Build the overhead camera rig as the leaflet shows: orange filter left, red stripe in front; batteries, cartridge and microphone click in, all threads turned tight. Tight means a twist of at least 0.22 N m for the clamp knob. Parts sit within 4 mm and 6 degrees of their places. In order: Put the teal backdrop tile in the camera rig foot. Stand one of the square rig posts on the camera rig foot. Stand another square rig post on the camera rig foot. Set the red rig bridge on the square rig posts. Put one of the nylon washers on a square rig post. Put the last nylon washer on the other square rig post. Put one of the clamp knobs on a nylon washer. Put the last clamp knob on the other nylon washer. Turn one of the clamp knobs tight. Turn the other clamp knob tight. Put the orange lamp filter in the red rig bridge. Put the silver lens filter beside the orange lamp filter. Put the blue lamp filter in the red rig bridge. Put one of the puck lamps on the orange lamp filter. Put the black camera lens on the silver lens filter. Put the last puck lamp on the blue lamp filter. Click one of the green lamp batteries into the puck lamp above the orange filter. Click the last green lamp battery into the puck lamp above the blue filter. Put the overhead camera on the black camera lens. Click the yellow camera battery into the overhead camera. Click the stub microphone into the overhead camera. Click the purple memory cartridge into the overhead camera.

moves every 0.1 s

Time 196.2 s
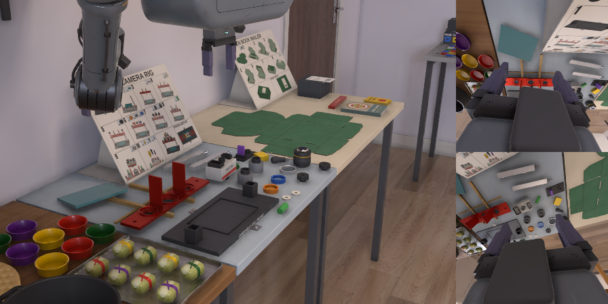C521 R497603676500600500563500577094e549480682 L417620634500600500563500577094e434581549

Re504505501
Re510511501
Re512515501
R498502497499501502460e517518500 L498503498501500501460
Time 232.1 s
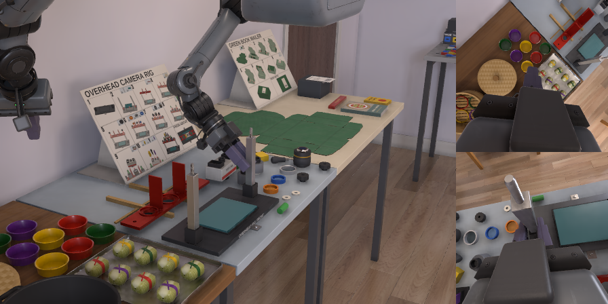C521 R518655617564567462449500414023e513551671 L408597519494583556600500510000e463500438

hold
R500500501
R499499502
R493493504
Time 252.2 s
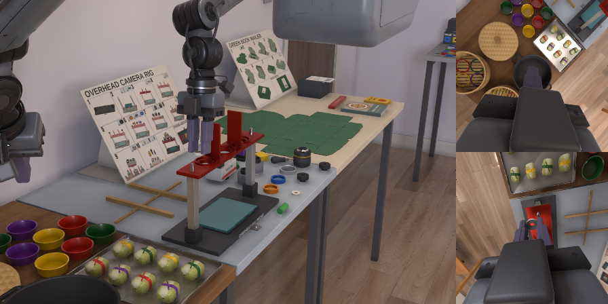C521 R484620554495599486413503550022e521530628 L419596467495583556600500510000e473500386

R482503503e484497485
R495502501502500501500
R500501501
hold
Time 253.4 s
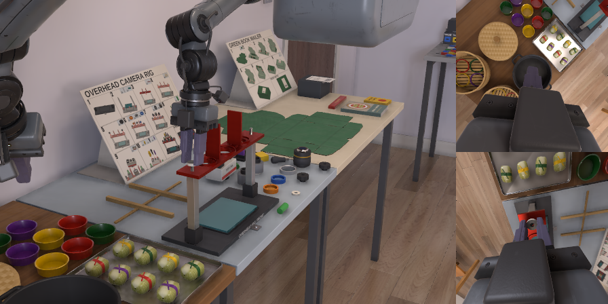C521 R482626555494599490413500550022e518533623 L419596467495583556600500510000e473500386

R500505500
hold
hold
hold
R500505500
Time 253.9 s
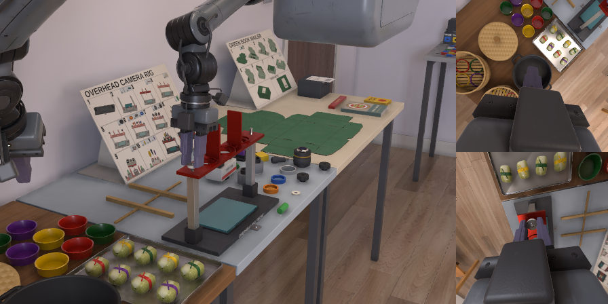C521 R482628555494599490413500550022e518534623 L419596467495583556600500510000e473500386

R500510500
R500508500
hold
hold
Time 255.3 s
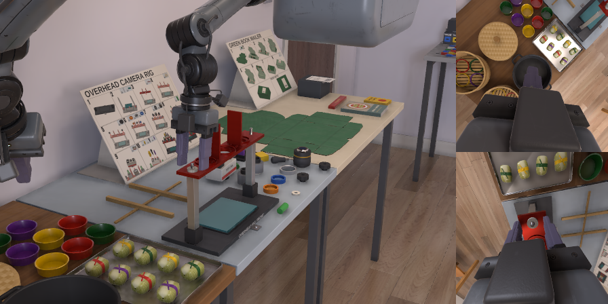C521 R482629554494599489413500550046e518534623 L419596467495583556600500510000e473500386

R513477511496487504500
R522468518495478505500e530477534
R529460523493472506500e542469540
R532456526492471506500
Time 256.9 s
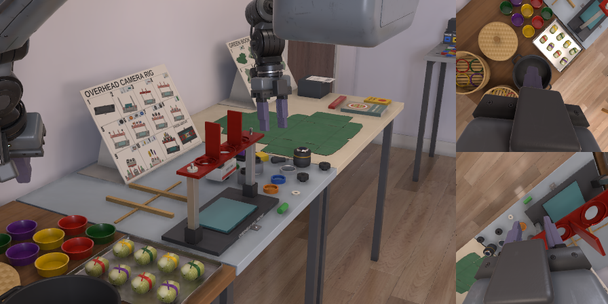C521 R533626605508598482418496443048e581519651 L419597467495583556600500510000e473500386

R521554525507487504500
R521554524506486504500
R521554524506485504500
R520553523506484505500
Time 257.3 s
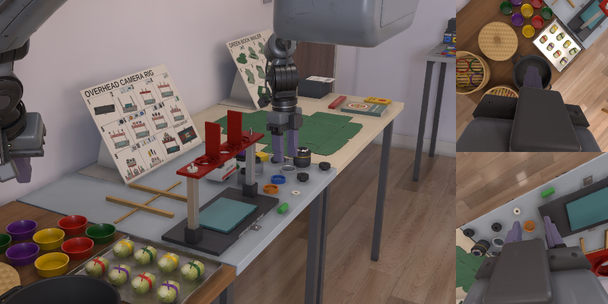C521 R543651616505600493433499426048e583527649 L419596467495583556600500510000e473500386

R519549522505484505500e506520494
R516540518503487504500
R511529512502490503500
R505514506
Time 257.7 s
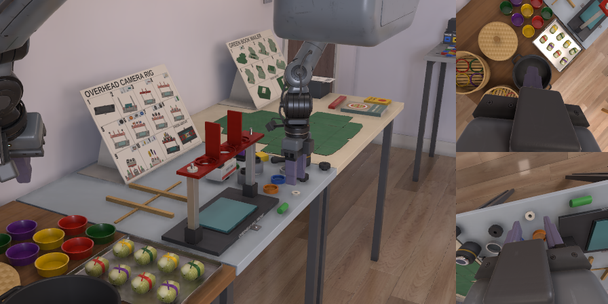C521 R550669624501600499449500414048e583535647 L419597467495583556600500510000e473500386

R502503502501499501500
hold
hold
hold
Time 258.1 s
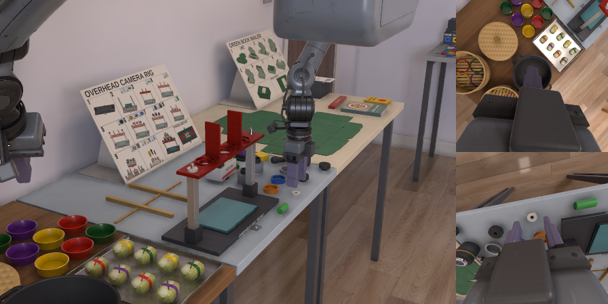C521 R551670625500600500450500413048e584535647 L419596467495583556600500510000e473500386

hold
R499509500
R499518499
R500520498
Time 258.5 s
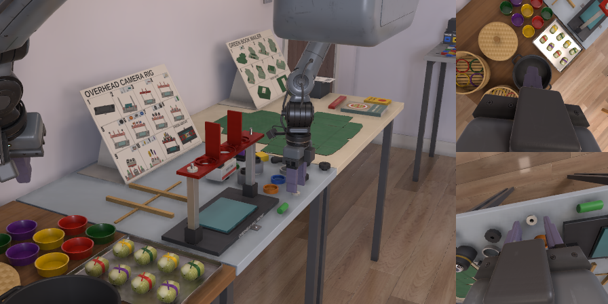C521 R551675624500600500450500413048e582538646 L419596467495583556600500510000e473500386

R500516499
R500509500
R499503500
hold
R501500500500500500470
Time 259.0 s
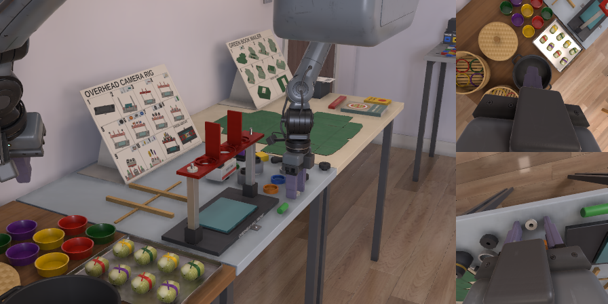C521 R551678624500600500450500413048e579541645 L419596467495583556600500510000e473500386

hold
hold
hold
hold
hold
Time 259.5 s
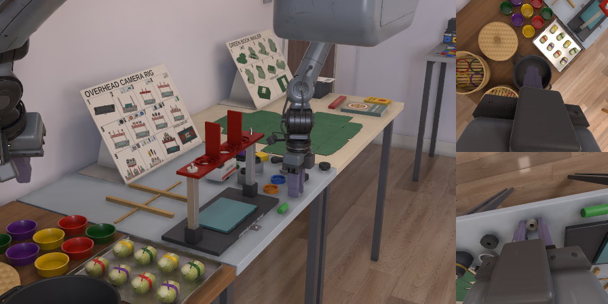C521 R551678624500600500450500413025e580541645 L419596467495583556600500510000e473500386

hold
hold
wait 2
R499488500e510493503
R497473500e518485505
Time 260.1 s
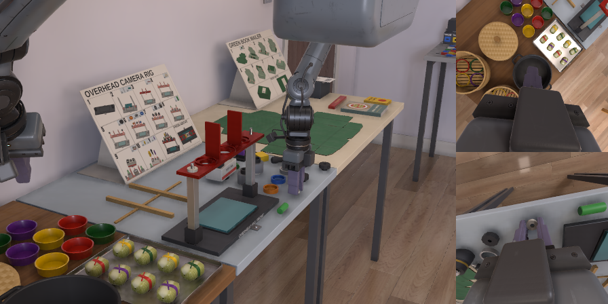C521 R550674624500600500450500414023e581540645 L419596467495583556600500510000e473500386

R493459500
R489449499
R486442497
R485438497
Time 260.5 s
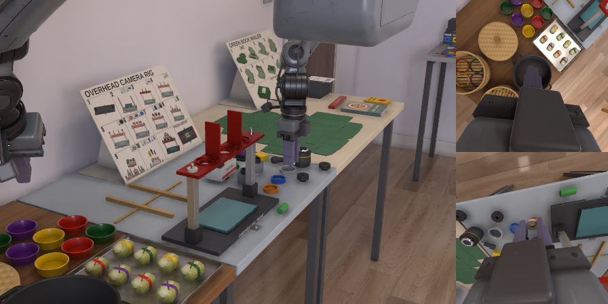C521 R545651623500600500450500413023e591528648 L419597467495583556600500510000e473500386

R484438497
R482438496
R479439495500500500500
R475444494
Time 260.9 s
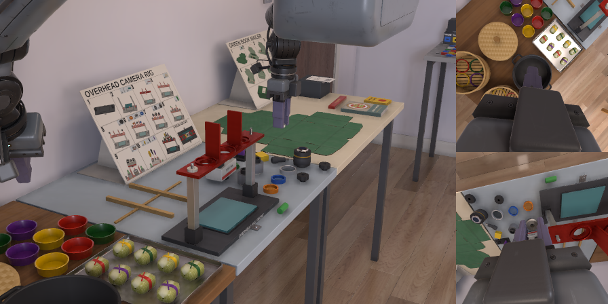C521 R537624622499600501450500413023e596519649 L419597467495583556600500510000e473500386

R464464492e467491507
R455487489499501499500e449497508
R458504492
R471514494500500499500
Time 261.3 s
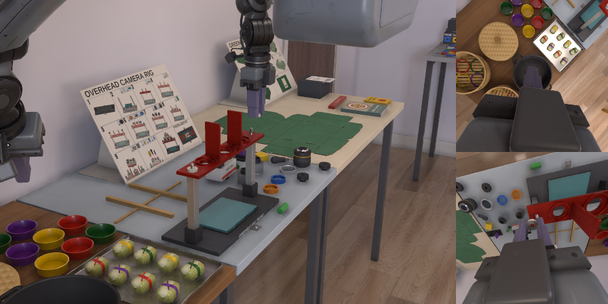C521 R521618619500600500449500414023e579517651 L419596467495583556600500510000e473500386

R486511497
R496504499
hold
hold
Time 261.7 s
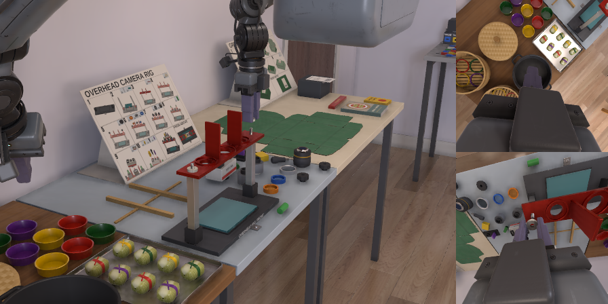C521 R518621618500600500449500414023e574519651 L419596467495583556600500510000e473500386

R500507499
R501514499
R501513498
R501508499
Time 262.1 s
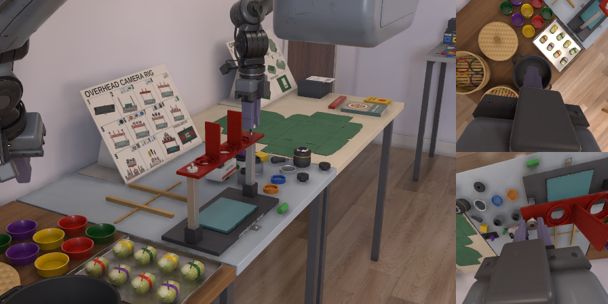C521 R518626617500600500449500414023e573521651 L419596467495583556600500510000e473500386

R500506500
R500506500
R500504500
hold
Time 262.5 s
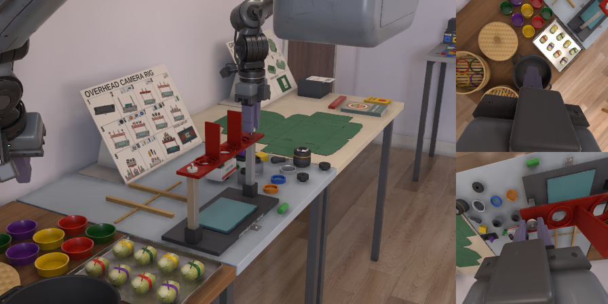C521 R518628617500600500449500414023e573522650 L419596467495583556600500510000e473500386

hold
R500505500
R500510500
R500508500
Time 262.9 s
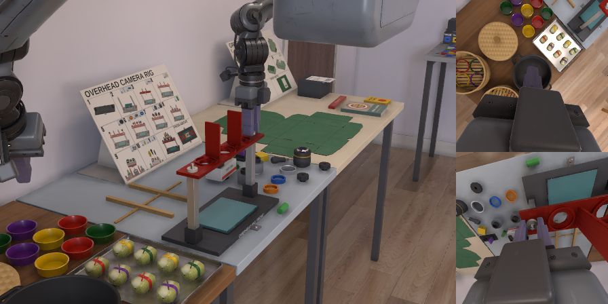C521 R518631617500600500449500414023e572523650 L419596467495583556600500510000e473500386

hold
hold
hold
R500500500
hold
hold
hold
R500500500500500500517
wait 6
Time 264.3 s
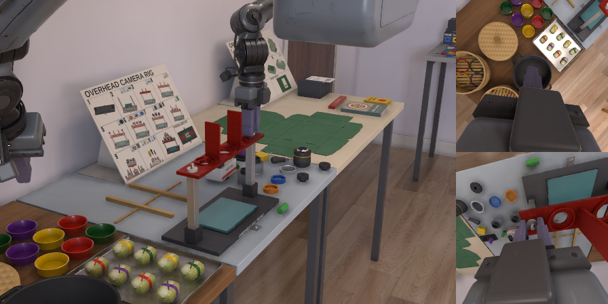C521 R518631617500600500449500414027e572523650 L419596467495583556600500510000e473500386

hold
hold
hold
R500498500
R500492501
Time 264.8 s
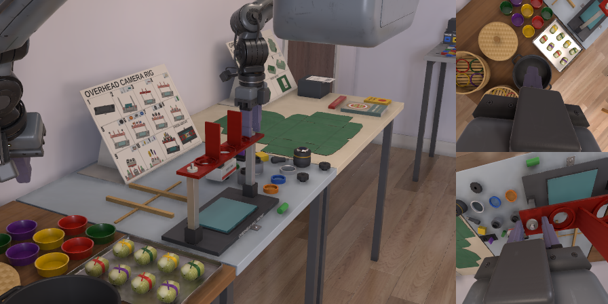C521 R518630617500600500449500414040e572523650 L419596467495583556600500510000e473500386

R500485501500500500518
R500477500
R504471503
R513466511
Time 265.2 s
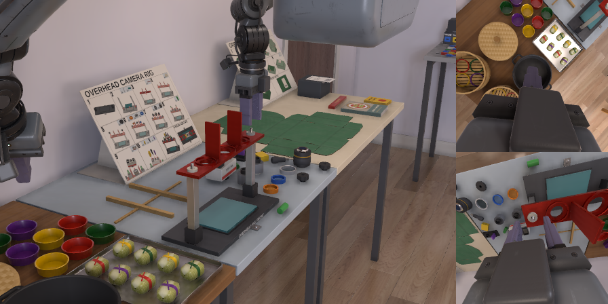C521 R519621618500600500450500414054e576519651 L419596467495583556600500510000e473500386

R525473520
R536494528
R541516531
R537534528
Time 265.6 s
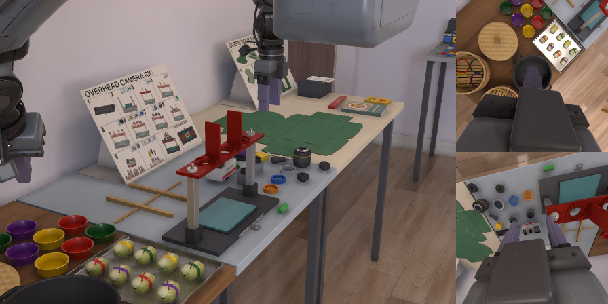C521 R533617629500600500449500414058e595515649 L419597467495583556600500509000e473500386

R531545524
R526550521
R525552520
R524553519e494512500
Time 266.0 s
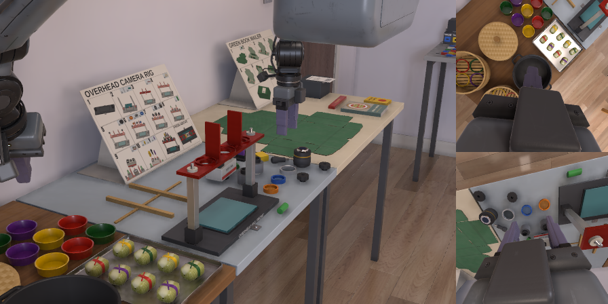C521 R546639639501600500450500414058e600519647 L419596467495583556600500510000e473500386

R523552518e488513501
R522551517
R520547515
R516537512
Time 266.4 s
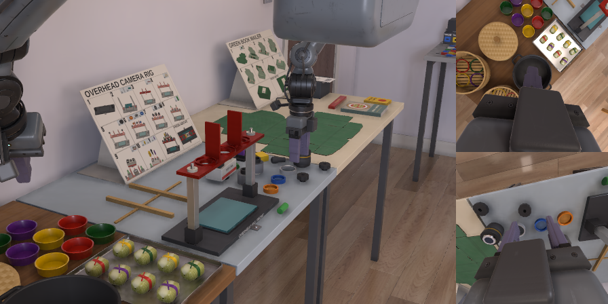C521 R556661646501600500450500414058e594527648 L419596467495583556600500510000e473500386

R510523508
R505510504
hold
hold
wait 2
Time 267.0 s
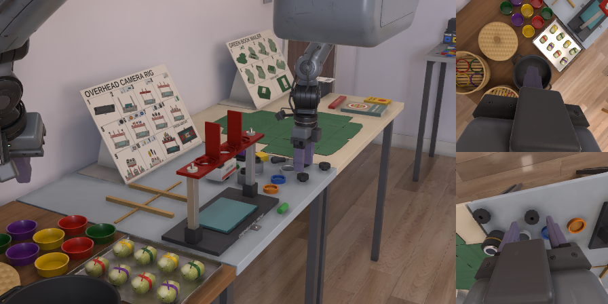C521 R559668648500600500449500414058e592530647 L419596467495583556600500510000e473500386

hold
hold
R500500499
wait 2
R498508502500499500500
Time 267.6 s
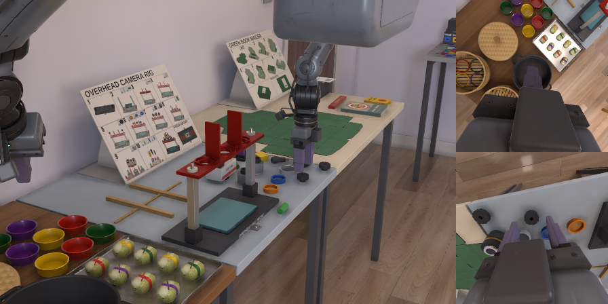C521 R559668648500600500449500414058e592530647 L419596467495583556600500510000e473500386

R497517503
R498520501
R500517500
R500510500
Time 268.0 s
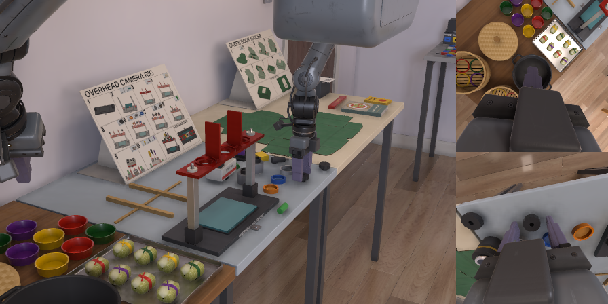C521 R558676649500600500450500413058e587536646 L419596467495583556600500510000e473500386

hold
hold
R501500500500500500464
hold
hold
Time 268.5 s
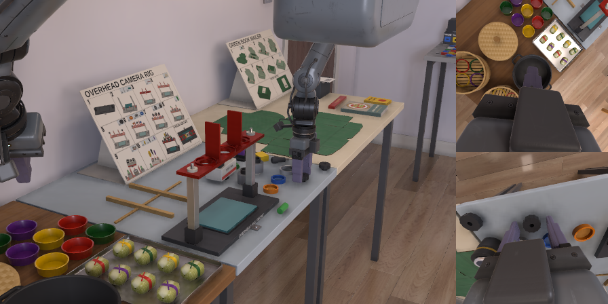C521 R558676649500600500450500413051e587537646 L419596467495583556600500510000e473500386

hold
hold
hold
hold
hold
